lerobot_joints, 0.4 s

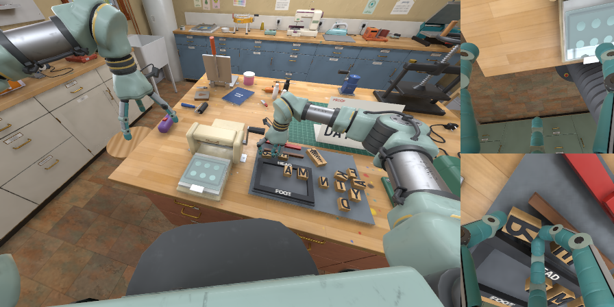R joints 82 39 -91 87 -127 100 -64, 552 -237 39, 0 0 -100, -16 -99 0, 31, tips 0 -49 147, 9 6 147, -8 6 147. L joints 111 37 -96 88 -114 119 -79, 531 217 264, 0 0 -100, 0 -100 0, 142, tips 0 82 147, 71 -41 147, -71 -41 147. Torso joints 390. Base. Camera 105 -7 563, 66 -6 -75, -9 -100 0
{"right_j1.pos": 81.8, "right_j2.pos": 39.0, "right_j3.pos": -90.7, "right_j4.pos": 86.7, "right_j5.pos": -127.0, "right_j6.pos": 100.4, "right_j7.pos": -64.0, "right_grip.pos": 22, "right_thumb_x.pos": 0.0, "right_thumb_y.pos": -49.3, "right_thumb_z.pos": 146.5, "right_index_x.pos": 8.7, "right_index_y.pos": 5.8, "right_index_z.pos": 146.6, "right_middle_x.pos": -8.5, "right_middle_y.pos": 6.0, "right_middle_z.pos": 146.9, "left_j1.pos": 110.8, "left_j2.pos": 37.2, "left_j3.pos": -96.3, "left_j4.pos": 88.3, "left_j5.pos": -114.3, "left_j6.pos": 119.3, "left_j7.pos": -79.3, "left_grip.pos": 100, "left_thumb_x.pos": 0.0, "left_thumb_y.pos": 82.0, "left_thumb_z.pos": 146.6, "left_index_x.pos": 71.1, "left_index_y.pos": -41.0, "left_index_z.pos": 146.5, "left_middle_x.pos": -71.1, "left_middle_y.pos": -41.0, "left_middle_z.pos": 146.5, "t1.pos": 390.5, "forward.pos": 0.0, "left.pos": 0.0, "turn_left.pos": 0.0}

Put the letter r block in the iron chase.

{"right_j1.pos": 81.8, "right_j2.pos": 39.0, "right_j3.pos": -90.8, "right_j4.pos": 86.7, "right_j5.pos": -127.0, "right_j6.pos": 100.4, "right_j7.pos": -64.0, "right_grip.pos": 11, "right_thumb_x.pos": 0.0, "right_thumb_y.pos": -41.3, "right_thumb_z.pos": 145.6, "right_index_x.pos": 7.8, "right_index_y.pos": 1.6, "right_index_z.pos": 146.9, "right_middle_x.pos": -8.3, "right_middle_y.pos": 0.8, "right_middle_z.pos": 145.2, "left_j1.pos": 110.8, "left_j2.pos": 37.2, "left_j3.pos": -96.3, "left_j4.pos": 88.3, "left_j5.pos": -114.3, "left_j6.pos": 119.3, "left_j7.pos": -79.3, "left_grip.pos": 100, "left_thumb_x.pos": 0.0, "left_thumb_y.pos": 82.0, "left_thumb_z.pos": 146.6, "left_index_x.pos": 71.1, "left_index_y.pos": -41.0, "left_index_z.pos": 146.5, "left_middle_x.pos": -71.1, "left_middle_y.pos": -41.0, "left_middle_z.pos": 146.5, "t1.pos": 390.5, "forward.pos": -0.1, "left.pos": -0.1, "turn_left.pos": 0.0}
